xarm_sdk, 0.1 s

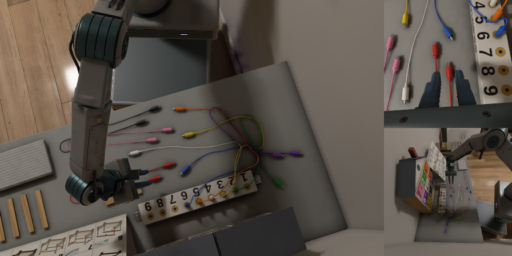R 611 26 79, -19 53 -82, 94 34 1, 21. Camera 726 166 1309, -21 -1 -98, -3 100 -1
arm.set_servo_cartesian([611.3, 26.0, 79.1, 179.4, -34.4, 110.1])
arm.set_gripper_position(160)

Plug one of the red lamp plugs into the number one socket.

arm.set_servo_cartesian([609.4, 31.6, 57.8, 179.4, -34.4, 109.7])
